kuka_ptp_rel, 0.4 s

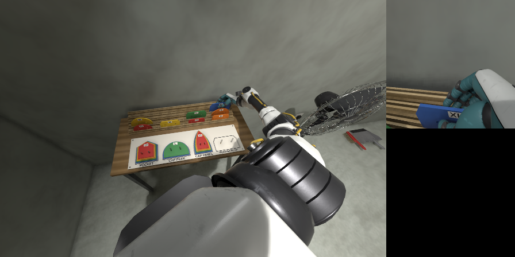R joints 8 56 56 112 -40 -14, 459 -580 95, 41 58 -70, 85 -53 7, 18, tips 15 30 124, 21 63 125, 4 64 126, -12 64 122, -27 66 110. Torso joints 427. Base. Head -37 55. Camera 50 -50 727, 46 -34 -82, -60 -80 0

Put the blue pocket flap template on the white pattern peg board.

PTP_REL {A1 -0.19, A2 0.09, A3 0.23, A4 0.06, A5 0.12, A6 0.13}
GRIP(8.2)
SET_thumb({thumb_x 0.0, thumb_y 4.9, thumb_z 0.0})
SET_index({index_x 0.0, index_y -4.9, index_z 0.0})
SET_middle({middle_x 0.0, middle_y -6.6, middle_z 0.8})
SET_ring({ring_x 0.0, ring_y -5.9, ring_z 0.0})
SET_little({little_x 0.0, little_y -6.1, little_z 0.0})
